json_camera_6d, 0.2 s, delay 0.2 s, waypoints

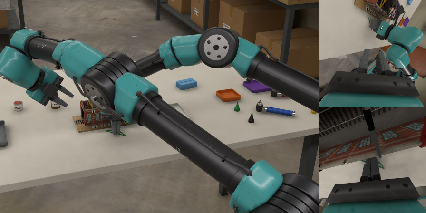R -146 74 1574, -1 90 44, 97 -10 22, 0. L -282 -26 1401, 63 44 64, 56 -83 3, 22. Camera 784, 1 -90 -45
{"right": {"position": [-0.146, 0.074, 1.574], "rotation": [-0.238, -0.433, 0.870, 0.971, -0.097, 0.218], "gripper": 0.000}, "left": {"position": [-0.282, -0.026, 1.401], "rotation": [-0.541, -0.339, 0.769, 0.556, -0.831, 0.025], "gripper": 0.022}}

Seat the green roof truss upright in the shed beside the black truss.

{"right": {"position": [-0.147, 0.075, 1.575], "rotation": [-0.238, -0.433, 0.869, 0.971, -0.096, 0.218], "gripper": 0.005}, "left": {"position": [-0.282, -0.026, 1.400], "rotation": [-0.540, -0.342, 0.769, 0.558, -0.830, 0.022], "gripper": 0.022}}
